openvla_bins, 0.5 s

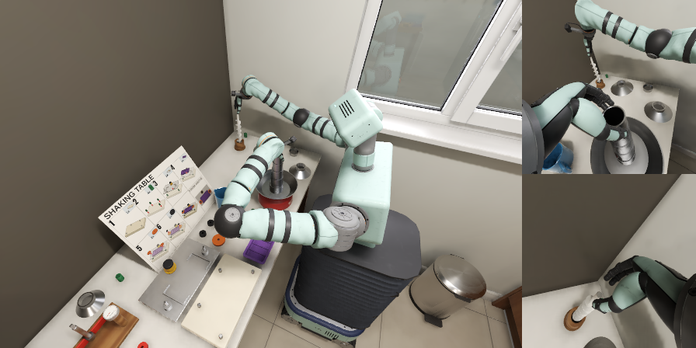R -127 -346 1304, -26 75 61, -25 -66 70, 38, tips 12 14 105, 18 64 106, 3 65 105. L 69 -78 999, 44 45 78, 51 59 -63, 45, tips 13 -9 105, 19 -66 106, 3 -67 106. Base. Camera 898, 0 -73 -69

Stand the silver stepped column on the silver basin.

128 128 128 128 128 128 122 128 128 128 128 128 128 128 128 128 105 98 82 128 128 128 169 128 125 128 127 128 128 128 128 128 128 128 128
